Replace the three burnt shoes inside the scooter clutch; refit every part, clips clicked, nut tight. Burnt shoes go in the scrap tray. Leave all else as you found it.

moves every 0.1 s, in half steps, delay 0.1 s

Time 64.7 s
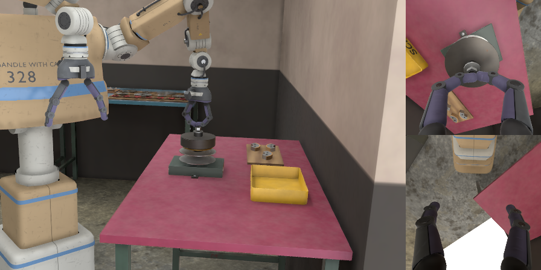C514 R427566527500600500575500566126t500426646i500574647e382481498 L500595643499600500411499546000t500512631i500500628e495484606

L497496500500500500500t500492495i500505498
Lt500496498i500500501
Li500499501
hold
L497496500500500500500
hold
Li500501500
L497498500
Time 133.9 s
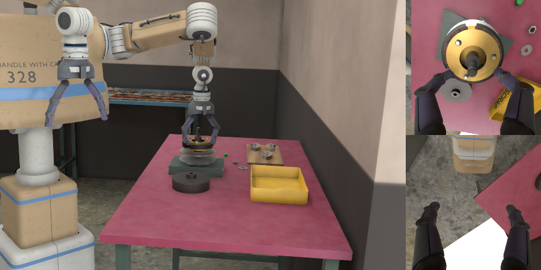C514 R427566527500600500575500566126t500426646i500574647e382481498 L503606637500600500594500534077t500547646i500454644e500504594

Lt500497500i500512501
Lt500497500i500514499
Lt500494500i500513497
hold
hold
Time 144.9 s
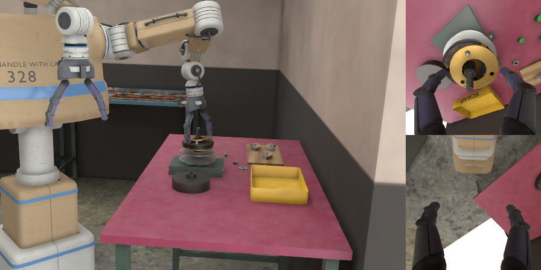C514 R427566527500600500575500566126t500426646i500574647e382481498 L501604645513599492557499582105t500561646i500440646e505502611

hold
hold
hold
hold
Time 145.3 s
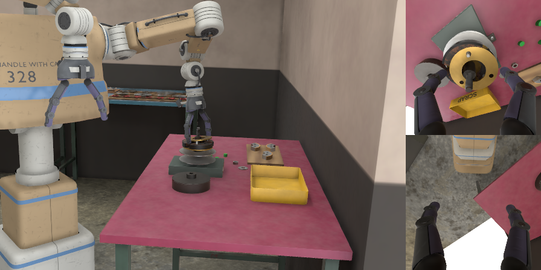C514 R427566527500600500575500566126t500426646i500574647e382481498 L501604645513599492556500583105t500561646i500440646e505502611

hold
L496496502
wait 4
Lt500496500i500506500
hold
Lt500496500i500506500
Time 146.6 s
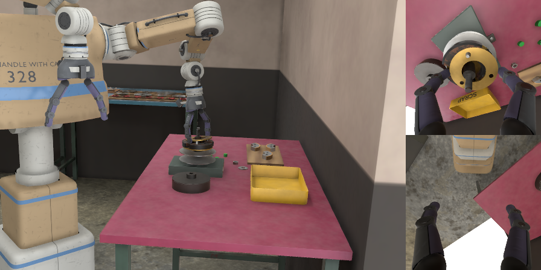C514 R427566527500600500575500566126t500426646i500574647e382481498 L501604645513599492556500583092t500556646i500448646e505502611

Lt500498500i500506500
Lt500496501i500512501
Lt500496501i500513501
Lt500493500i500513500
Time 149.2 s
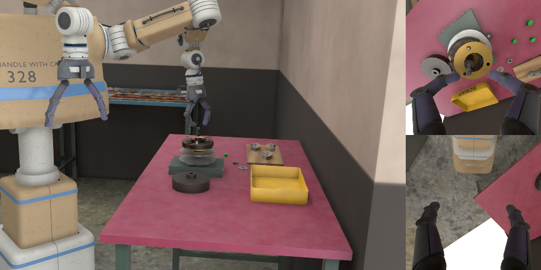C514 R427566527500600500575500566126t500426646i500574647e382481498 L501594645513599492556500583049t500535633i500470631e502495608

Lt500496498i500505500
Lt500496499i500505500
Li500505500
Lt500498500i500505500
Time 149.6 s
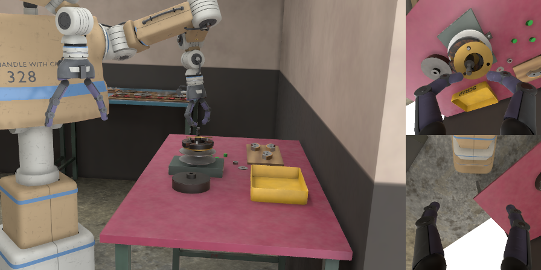C514 R427566527500600500575500566126t500426646i500574647e382481498 L501594645513599492556500583038t500530630i500476631e502495608

Lt500494500i500505500
Li500505500
Lt500495500i500505500
Lt500496500i500505500
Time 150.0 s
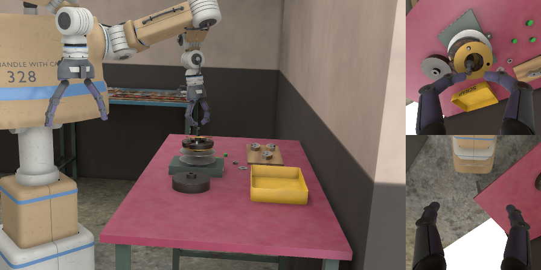C514 R427566527500600500575500566126t500426646i500574647e382481498 L501594645513599492556500583025t500524630i500483631e502495608

Lt500496500i500505500
Lt500496500i500505500
Lt500496500i500505500
Lt500496500i500505500
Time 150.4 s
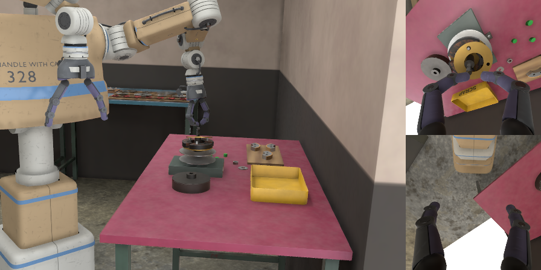C514 R427566527500600500575500566126t500426646i500574647e382481498 L501594645513599492556500583016t500520630i500488631e502495608

Lt500495500i500505500
Lt500495500i500505500
Lt500495500i500505500
Lt500501500i500495500
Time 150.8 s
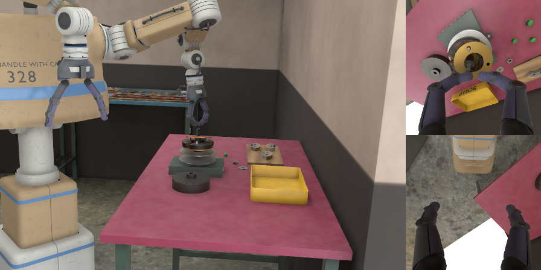C514 R427566527500600500575500566126t500426646i500574647e382481498 L501594645513599492556500583003t500513631i500494631e502495608

Lt500514501i500479500
Lt500522503i500468508
Lt500523511i500462516
Lt500533514i500466513
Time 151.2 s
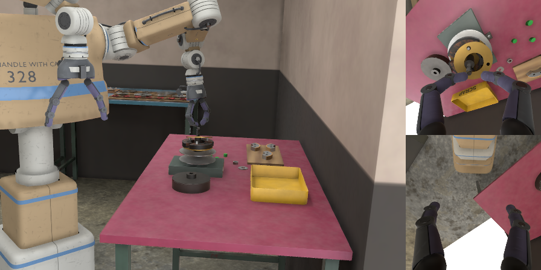C514 R427566527500600500575500566126t500426646i500574647e382481498 L501594645513599492556500583043t500530633i500471636e502495608

Li500475506
Lt500516504
Lt500506500
Lt500503500
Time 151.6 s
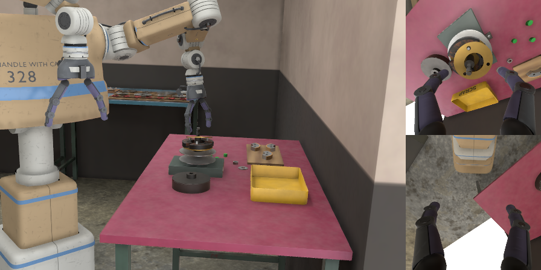C514 R427566527500600500575500566126t500426646i500574647e382481498 L501594645513599492556500583102t500559646i500440646e502495608

hold
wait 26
L496500502500516500500
L497504503497534500500
L499506504494554501500e504498537
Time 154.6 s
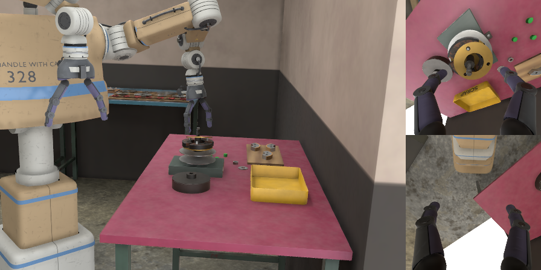C514 R427566527500600500575500566126t500426646i500574647e382481498 L501595645511599489569501573105t500561646i500440646e502496610

L499508507493564499500e502490545
L498510506493572496500e503496544
L498512506492570494500
L499514504492566494500
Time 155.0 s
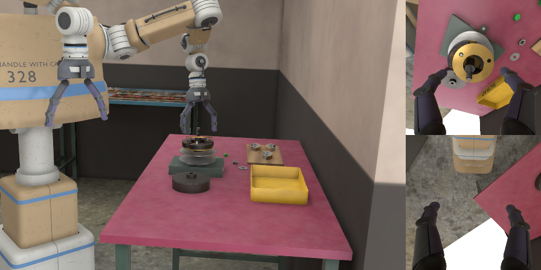C514 R427566527500600500575500566126t500426646i500574647e382481498 L501598646506598480593502536105t500561646i500440646e503495619

L497516503492554494500
L497520503494534495500
L496522502497516497500
L497516500
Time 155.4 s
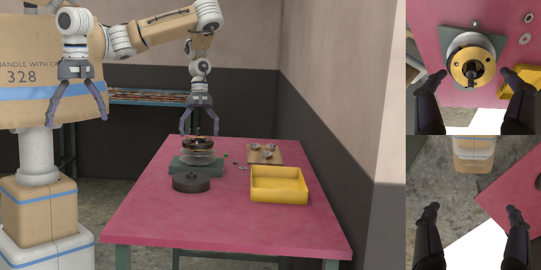C514 R427566527500600500575500566126t500426646i500574647e382481498 L501603646502597474600500508105t500561646i500440646e504500624

hold
hold
hold
L497494500
L497494497t500493500i500506500
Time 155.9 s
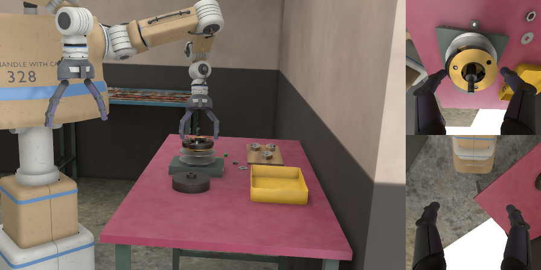C514 R427566527500600500575500566126t500426646i500574647e382481498 L501603646502597475600500509104t500561646i500440646e505500625

hold
Lt500495500i500506500
Li500506500
Li500506500
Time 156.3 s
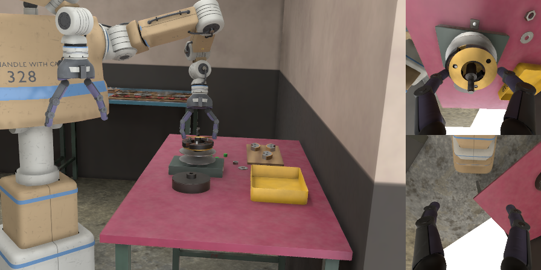C514 R427566527500600500575500566126t500426646i500574647e382481498 L501603646502597475600500509092t500555646i500447646e505500624

Lt500499500i500501501
Li500505501
Lt500496501i500511501
Lt500494501i500514500
hold
Lt500492500i500514500
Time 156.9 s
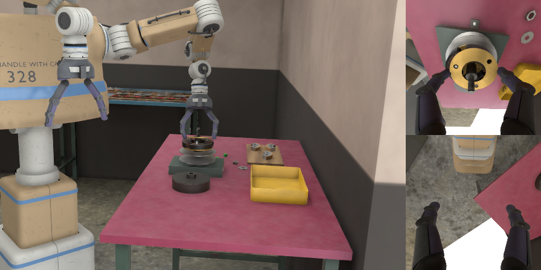C514 R427566527500600500575500566126t500426646i500574647e382481498 L501603646502597475600500509090t500555647i500449647e505500624

Li500513500
hold
hold
L496490502
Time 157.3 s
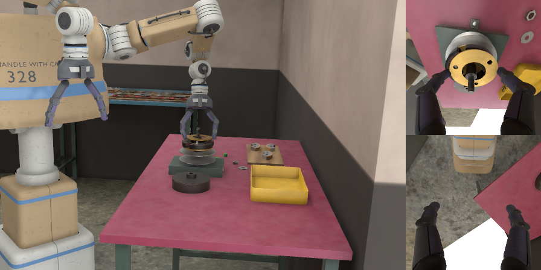C514 R427566527500600500575500566126t500426646i500574647e382481498 L501603646502597475600500509089t500554646i500449647e505500624

L497482500
L499478502
L499482502t500493500i500514499
L497488500t500494500i500510499
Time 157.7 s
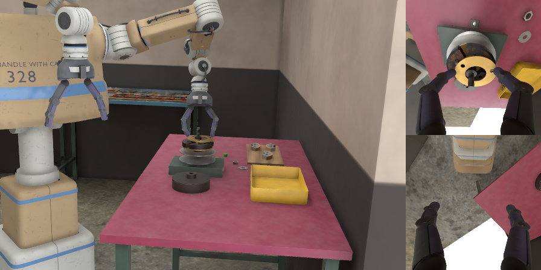C514 R427566527500600500575500566126t500426646i500574647e382481498 L501600646502597475600500509069t500546646i500461646e504498623

Lt500504500i500495499
Lt500500499i500497493
Lt500497495
Lt500496497i500501493
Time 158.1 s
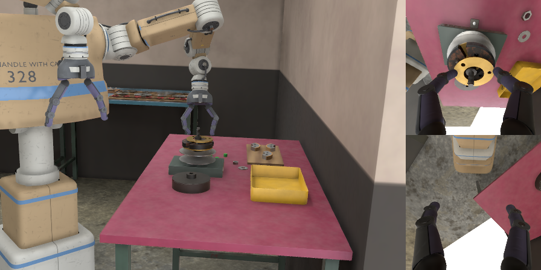C514 R427566527500600500575500566126t500426646i500574647e382481498 L501600646502597475600500509064t500543644i500462640e504498623

Lt500495493i500503493
Lt500495493i500504493
Li500505494
Lt500497496i500505496
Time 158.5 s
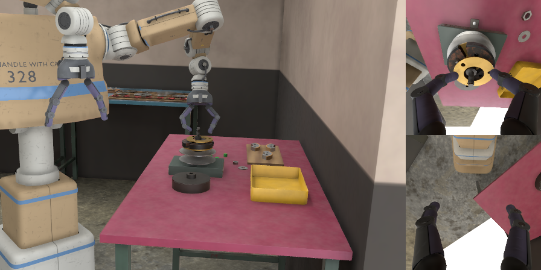C514 R427566527500600500575500566126t500426646i500574647e382481498 L501600646502597475600500509053t500537636i500468632e504498623

Lt500498497i500505498
Lt500498497i500504499
Lt500497496i500505500
Lt500496496i500505500
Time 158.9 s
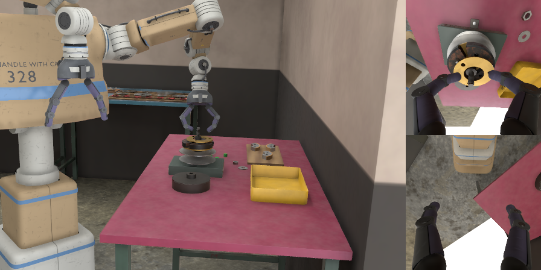C514 R427566527500600500575500566126t500426646i500574647e382481498 L501600646502597475600500509046t500534633i500472631e504498623

Lt500496498i500505500
Lt500496499i500505500
Li500505500
Lt500496500i500505500
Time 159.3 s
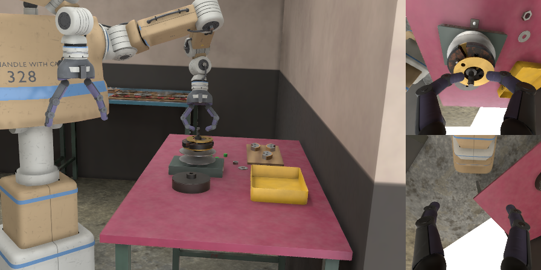C514 R427566527500600500575500566126t500426646i500574647e382481498 L501600646502597475600500509034t500529630i500479631e504498623

Lt500494500i500505500
Li500505500
Lt500495500i500505500
Lt500496500i500505500
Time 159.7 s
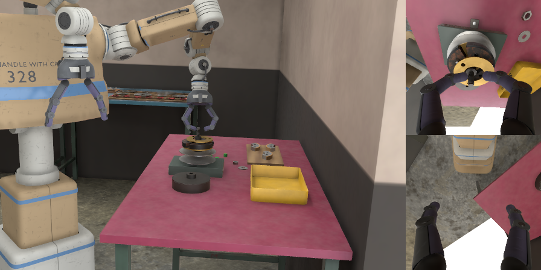C514 R427566527500600500575500566126t500426646i500574647e382481498 L501600646502597475600500509023t500523630i500484631e504498623

Lt500496500i500505500
Lt500496500i500505500
Lt500495500i500505500
Lt500495500i500505500
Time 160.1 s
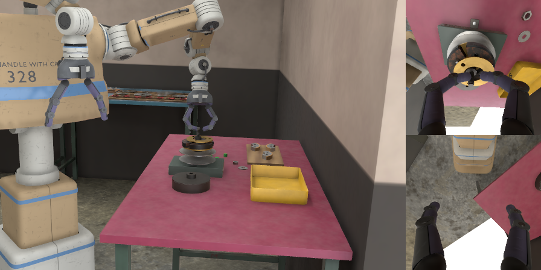C514 R427566527500600500575500566126t500426646i500574647e382481498 L501600646502597475600500509012t500518630i500490631e504498623

Lt500495500i500505500
Lt500495500i500505500
Lt500508500i500485500
Lt500520501i500471503
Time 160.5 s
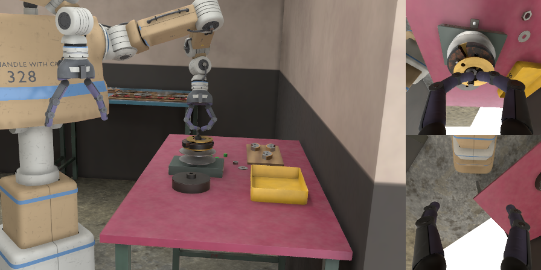C514 R427566527500600500575500566126t500426646i500574647e382481498 L501600646502597475600500509015t500518631i500487631e504498623

Lt500523509i500463515
Lt500531514i500465514
Lt500527512i500471509
Lt500519506
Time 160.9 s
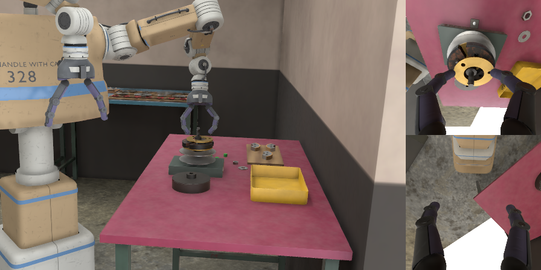C514 R427566527500600500575500566126t500426646i500574647e382481498 L501600646502597475600500509093t500554645i500445646e504498623

hold
Lt500504500i500497500
hold
hold
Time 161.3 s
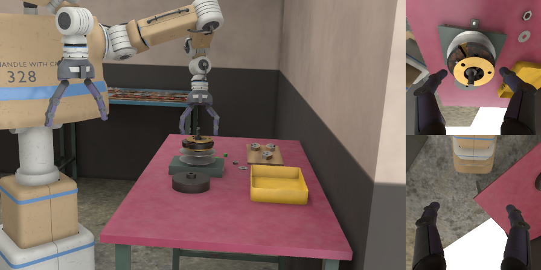C514 R427566527500600500575500566126t500426646i500574647e382481498 L501600646502597475600500509104t500560646i500440646e504498623

Lt500501500
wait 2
L497498495506492502500
L497500487513482506500
L498502480521470506500
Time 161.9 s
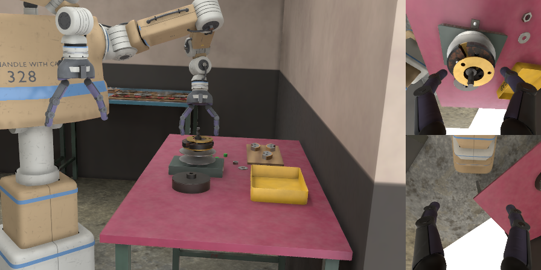C514 R427566527500600500575500566126t500426646i500574647e382481498 L501600645502598479599501515105t500561646i500440646e504498619

L498502477525464507500
L499502479525464507500
L500504482522468505500
L497508487516478503500
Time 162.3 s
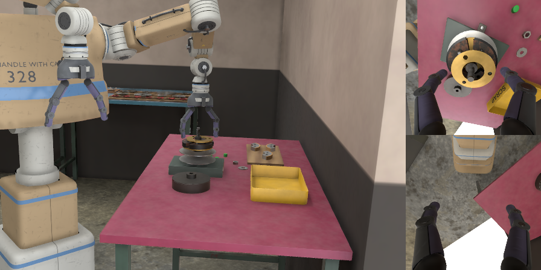C514 R427566527500600500575500566126t500426646i500574647e382481498 L502601641500600496592501539105t500561646i500440646e501498601

L497512495507488501500
L496508499503496500500
hold
L497498500
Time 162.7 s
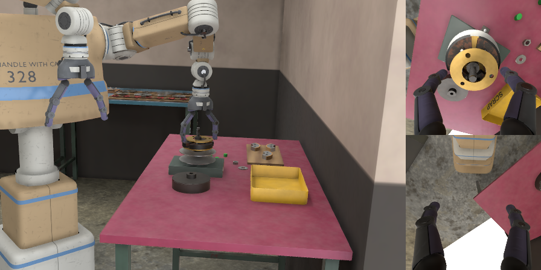C514 R427566527500600500575500566126t500426646i500574647e382481498 L502603640500600500590500544105t500561646i500440646e501500598

hold
hold
L497496500
L498496499t500494500i500505500
hold
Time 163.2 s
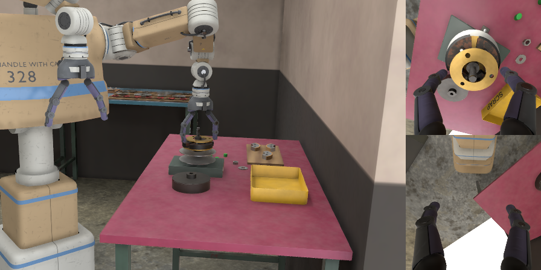C514 R427566527500600500575500566126t500426646i500574647e382481498 L502603640500600500590500544102t500560646i500441646e501500598

Li500505500
Li500506500
Lt500499500i500506500
Lt500498500i500506500
Lt500500501i500503500
Lt500496501i500508501
Lt500494501i500510501
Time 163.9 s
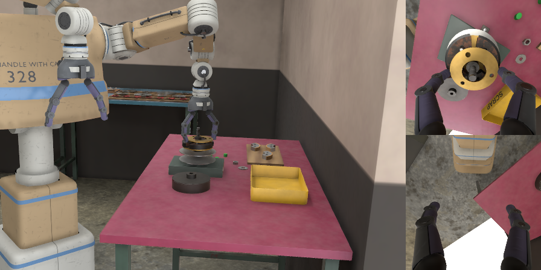C514 R427566527500600500575500566126t500426646i500574647e382481498 L502603640500600500590500544090t500556647i500449647e501500598

Lt500492500i500511500
Lt500492500
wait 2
L496492502
L495488503
L495486503
L496486505
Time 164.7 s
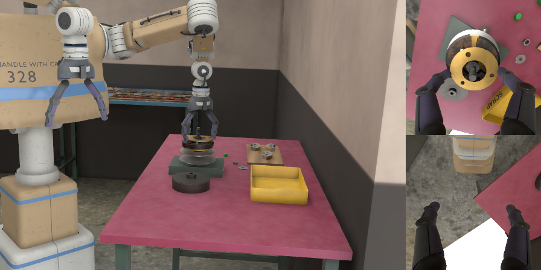C514 R427566527500600500575500566126t500426646i500574647e382481498 L502602641500600500590500544089t500555646i500449646e500499598

hold
L497492500
hold
hold
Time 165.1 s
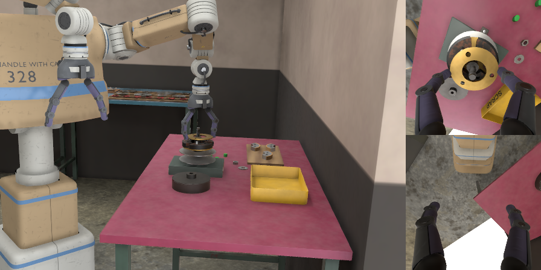C514 R427566527500600500575500566126t500426646i500574647e382481498 L502601641500600500590500544089t500555646i500449646e500499598

L496484502
L496470502
L497464500
L496464499
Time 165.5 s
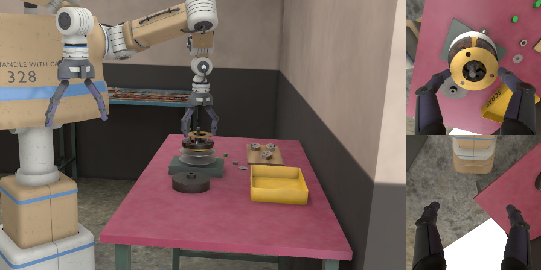C514 R427566527500600500575500566126t500426646i500574647e382481498 L502597641500600500590500544089t500555646i500449646e499495597

L497464500
L497464500
L497464500
L499464504
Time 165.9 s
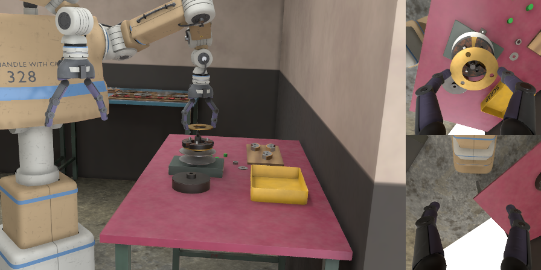C514 R427566527500600500575500566126t500426646i500574647e382481498 L502590641500600500590500544089t500555646i500449646e496491596

L508472528
L518484556
L530506587502500501500
L537528606
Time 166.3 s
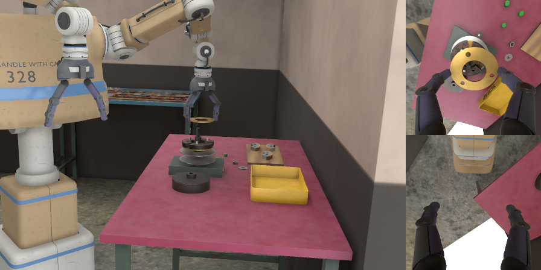C514 R427566527500600500575500566126t500426646i500574647e382481498 L505587649500600500590500544089t500555646i500449646e499490605

L540548613
L539560610
L535574599
L533586592
